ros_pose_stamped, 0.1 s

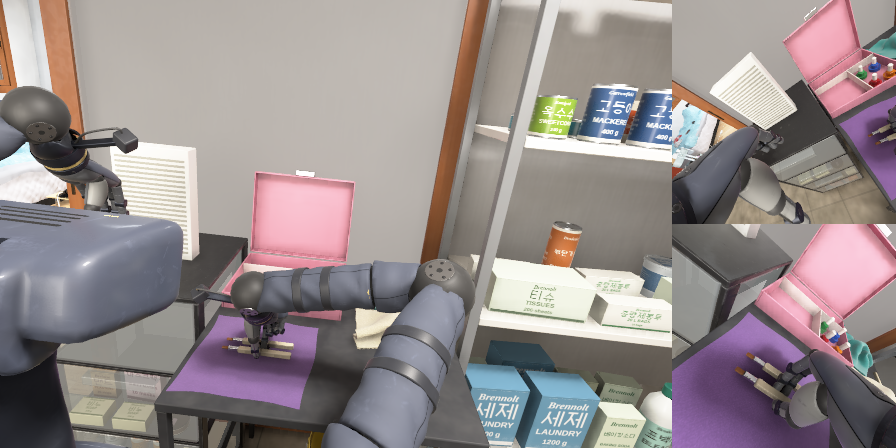R 519 -117 18, 0 0 -100, 99 -15 0, 9, tips 15 33 124, 24 57 126, 7 57 126, -10 42 56, -22 41 51. L 482 147 287, 0 0 -100, -100 0 0, 96, tips 15 12 123, 21 -106 124, 4 -106 125, -13 -107 122, -28 -104 102. Base. Camera -154 -187 545, 94 -10 -33, -7 -99 9
right_pose: {position: {x: 0.5186, y: -0.1172, z: 0.0175}, orientation: {x: 0.760, y: 0.650, z: -0.002, w: 0.001}}
right_gripper: {position: 0.0086}
right_thumb: {thumb_x: 0.0150, thumb_y: 0.0333, thumb_z: 0.1244}
right_index: {index_x: 0.0239, index_y: 0.0570, index_z: 0.1256}
right_middle: {middle_x: 0.0065, middle_y: 0.0569, middle_z: 0.1255}
right_ring: {ring_x: -0.0099, ring_y: 0.0420, ring_z: 0.0558}
right_little: {little_x: -0.0218, little_y: 0.0413, little_z: 0.0510}
left_pose: {position: {x: 0.4824, y: 0.1469, z: 0.2873}, orientation: {x: 0.707, y: -0.707, z: 0.000, w: 0.001}}
left_gripper: {position: 0.0960}
left_thumb: {thumb_x: 0.0151, thumb_y: 0.0120, thumb_z: 0.1231}
left_index: {index_x: 0.0211, index_y: -0.1056, index_z: 0.1242}
left_middle: {middle_x: 0.0040, middle_y: -0.1062, middle_z: 0.1253}
left_ring: {ring_x: -0.0125, ring_y: -0.1069, ring_z: 0.1215}
left_little: {little_x: -0.0281, little_y: -0.1044, little_z: 0.1022}
base: {forward: 0.0000, left: 0.0000, turn_left: 0.000}

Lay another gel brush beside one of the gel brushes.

right_pose: {position: {x: 0.5187, y: -0.1174, z: 0.0172}, orientation: {x: 0.760, y: 0.650, z: -0.002, w: 0.000}}
right_gripper: {position: 0.0125}
right_thumb: {thumb_x: 0.0150, thumb_y: 0.0313, thumb_z: 0.1244}
right_index: {index_x: 0.0239, index_y: 0.0600, index_z: 0.1256}
right_middle: {middle_x: 0.0065, middle_y: 0.0599, middle_z: 0.1255}
right_ring: {ring_x: -0.0101, ring_y: 0.0422, ring_z: 0.0557}
right_little: {little_x: -0.0214, little_y: 0.0413, little_z: 0.0509}
left_pose: {position: {x: 0.4825, y: 0.1468, z: 0.2873}, orientation: {x: 0.707, y: -0.707, z: 0.000, w: 0.001}}
